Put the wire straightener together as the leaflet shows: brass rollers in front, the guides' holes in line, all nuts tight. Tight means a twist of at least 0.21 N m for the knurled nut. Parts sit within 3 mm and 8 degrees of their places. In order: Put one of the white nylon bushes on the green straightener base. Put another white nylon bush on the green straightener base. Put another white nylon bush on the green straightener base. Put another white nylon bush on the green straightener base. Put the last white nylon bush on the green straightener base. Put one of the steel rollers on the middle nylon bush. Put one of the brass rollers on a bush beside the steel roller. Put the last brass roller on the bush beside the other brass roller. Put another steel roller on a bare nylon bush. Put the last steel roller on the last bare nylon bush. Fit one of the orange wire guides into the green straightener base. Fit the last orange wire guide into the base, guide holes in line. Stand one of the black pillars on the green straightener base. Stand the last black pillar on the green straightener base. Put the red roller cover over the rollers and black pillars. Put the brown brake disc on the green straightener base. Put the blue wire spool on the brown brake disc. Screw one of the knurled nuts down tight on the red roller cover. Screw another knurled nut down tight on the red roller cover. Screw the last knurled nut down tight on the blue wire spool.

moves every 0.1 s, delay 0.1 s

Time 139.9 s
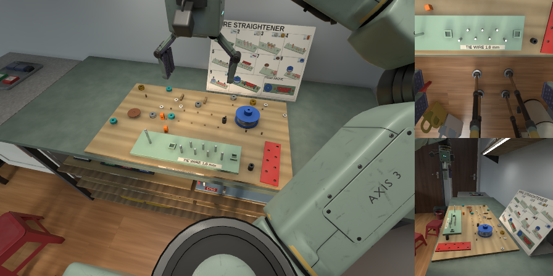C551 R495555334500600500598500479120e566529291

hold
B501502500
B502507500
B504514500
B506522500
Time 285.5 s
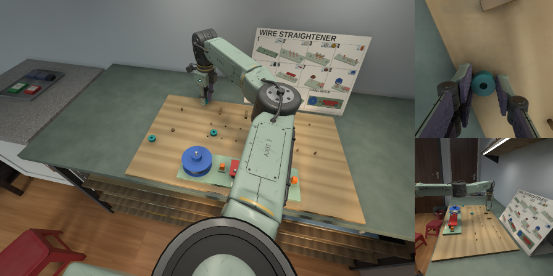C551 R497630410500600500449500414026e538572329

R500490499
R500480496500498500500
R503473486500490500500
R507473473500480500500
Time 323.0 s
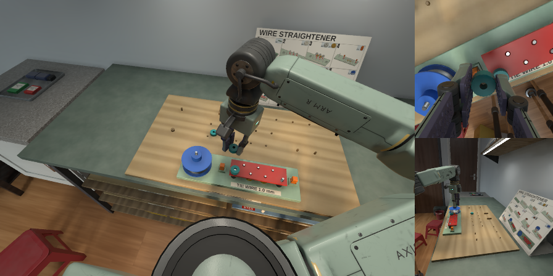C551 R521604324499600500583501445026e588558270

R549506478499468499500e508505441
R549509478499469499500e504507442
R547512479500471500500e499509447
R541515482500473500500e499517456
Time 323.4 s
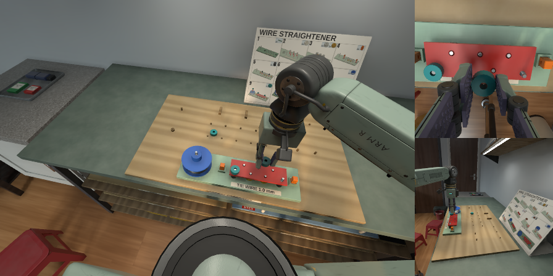C551 R542606315500600500599500488026e592560244

R533517486499476499500
R520517492500479499500
R510515496500482499500
R503508499500489499500
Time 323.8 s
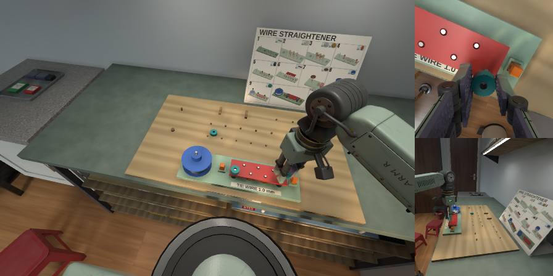C551 R554613310499600500598501521026e591568229

R500503501
hold
hold
R500501500
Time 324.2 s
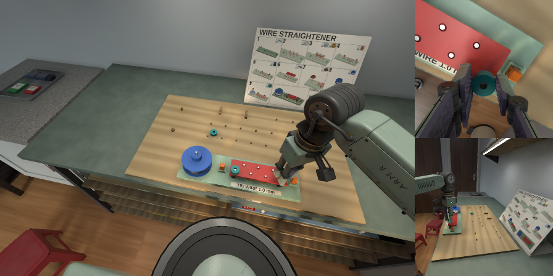C551 R554615310500600500596500528026e591570229

R500503499
R500505499
R500505500
R500506500
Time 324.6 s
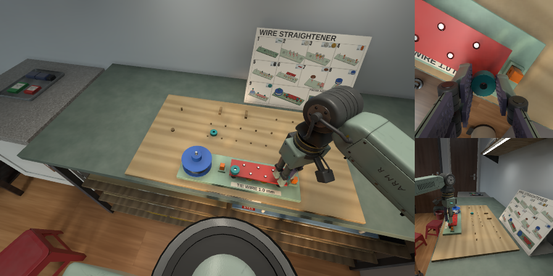C551 R554616310500600500596500528026e591571229

R500507500
hold
hold
hold
R499501500500523500500
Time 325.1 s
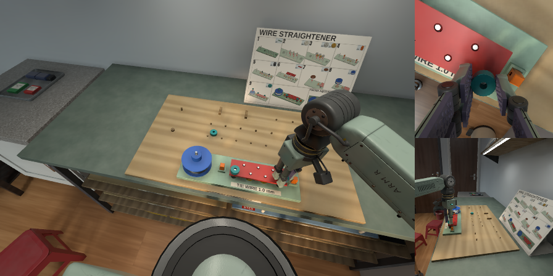C551 R555618310500600500596500527026e591572229

R499501500500546500500
R499501500500556500500
R500501500500557501500
R500501500500558501500
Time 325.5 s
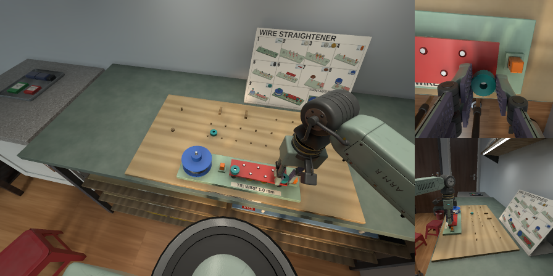C551 R554618310501600500597499475026e591568228

R499501500500559500500
R499501500500557500500
R499501500500557500500
R500501500500557500500
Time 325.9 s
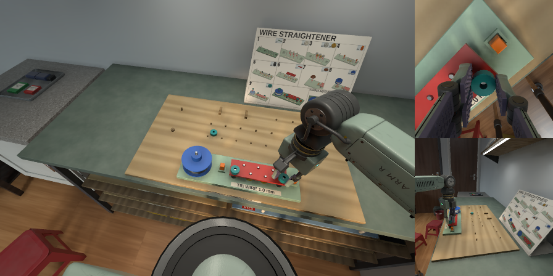C551 R554618310500600500545500411026e590562227

R500501500500557500500e495479498
R500500500500557500500
R500500500500558500500
R500500500500557500500
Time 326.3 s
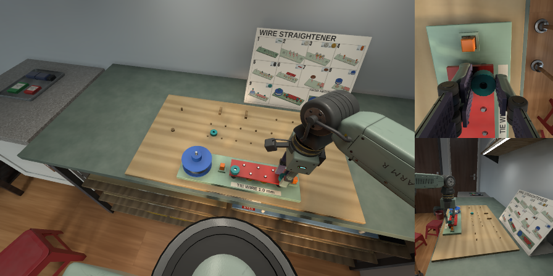C551 R554618310500600500464500407026e588553226

R500500500500558500500
R500500500500557500500e498496500
R500500499500557500500
R500500499500558500500e501504500
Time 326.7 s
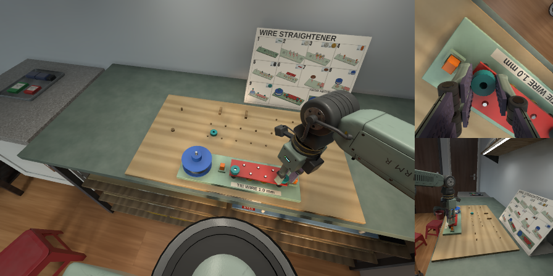C551 R554618310500600500406500465026e586547226

R500500499500557500500e501503501
R500500499500557500500e499497501
R500500499499557500500e501501501
R500500499499557500500
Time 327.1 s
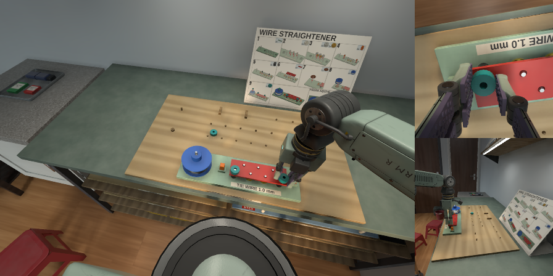C551 R554618310500600501412500547026e586547226

R500500499500558500500e501504500
R499500499500557500500e501503500
R499500499500557501500e499499500
R499500499500558500500e500500501
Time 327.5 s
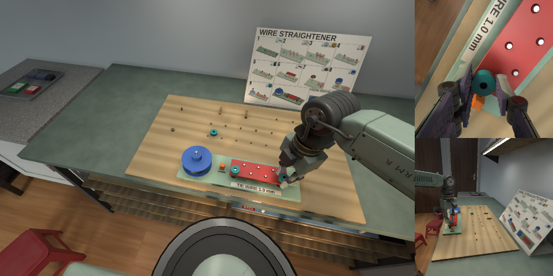C551 R555618310500600500476500597026e586548226

R499500500500558500500
R499500500500556501500
R499500500500553501500e493483500
R499500500500534500500
